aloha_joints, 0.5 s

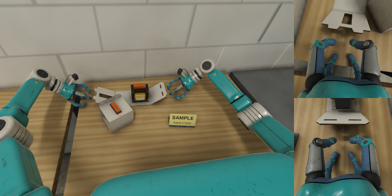R joints 58 28 -24 61 -95 85 -107, 593 -126 887, 2 70 -71, 69 -52 -50, 46, tips 0 -30 123, 30 0 123, 0 29 123, -29 0 123. L joints 67 52 -57 43 -55 80 -131, 607 321 888, 8 -70 -71, -64 -58 50, 46, tips 0 30 124, 30 0 123, 0 -29 123, -30 0 123. Torso joints 394. Camera 41 125 1461, 67 -14 -73, -16 -99 4
[1.164, 0.904, -0.992, 0.755, -0.956, 1.394, -2.286, 0.36, 0.000, 0.030, 0.124, 0.030, 0.000, 0.123, 0.000, -0.029, 0.123, -0.030, 0.000, 0.123, 1.012, 0.482, -0.420, 1.064, -1.665, 1.476, -1.874, 0.36, 0.000, -0.030, 0.123, 0.030, 0.000, 0.123, 0.000, 0.029, 0.123, -0.029, 0.000, 0.123, 0.394]

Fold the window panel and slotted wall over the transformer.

[1.170, 0.930, -0.995, 0.902, -0.969, 1.331, -2.169, 0.36, 0.000, 0.030, 0.124, 0.030, 0.000, 0.123, 0.000, -0.029, 0.123, -0.030, 0.000, 0.123, 1.029, 0.447, -0.443, 1.066, -1.681, 1.450, -1.838, 0.36, 0.000, -0.030, 0.123, 0.030, 0.000, 0.123, 0.000, 0.029, 0.123, -0.029, 0.000, 0.123, 0.394]
